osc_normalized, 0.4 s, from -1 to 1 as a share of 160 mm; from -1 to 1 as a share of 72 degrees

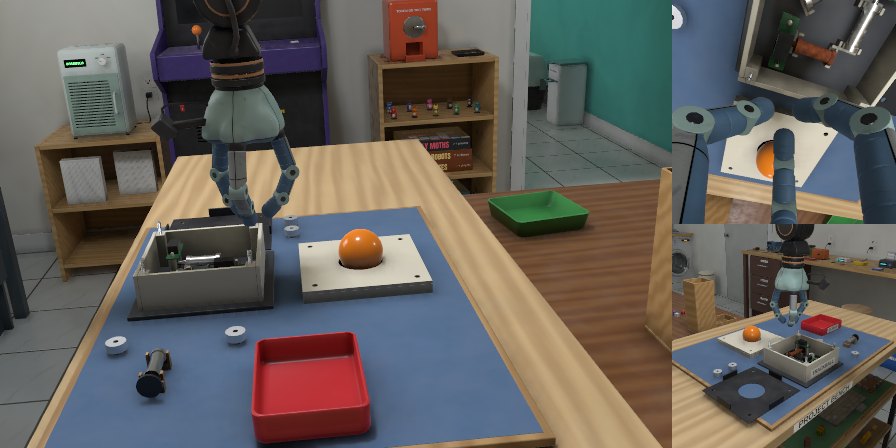R 523 8 113, 1 0 -100, 19 98 0, 19, tips 0 -17 144, 14 8 144, -16 9 144. Base. Camera 583 -799 388, 4 94 -35, 100 -7 -6

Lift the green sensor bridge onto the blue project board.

[-0.167, -0.035, -0.030, -0.002, -0.002, 0.093, 0.60, 0.000, -0.025, 0.011, 0.027, 0.015, 0.014, -0.019, 0.013, 0.013, 0.000, 0.000, 0.000]
